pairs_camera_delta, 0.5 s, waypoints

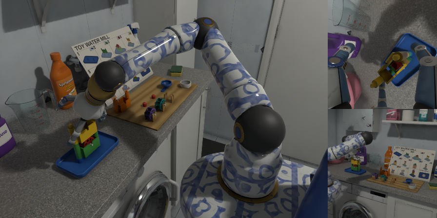R -275 41 740, -56 49 67, 69 72 5, 139, tips 0 -76 147, 68 39 147, -68 38 147. Base. Camera 559, -2 -84 -54

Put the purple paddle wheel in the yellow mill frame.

position x=+26 y=-13 z=-15 rotation rx=-1.4 ry=+1.2 rz=-1.9 grip=-20 thumb thumb_x=+0 thumb_y=+12 thumb_z=+0 index index_x=-10 index_y=-5 index_z=+0 middle middle_x=+9 middle_y=-4 middle_z=+0 | base forward=+0 left=+0 turn_left=+0.0
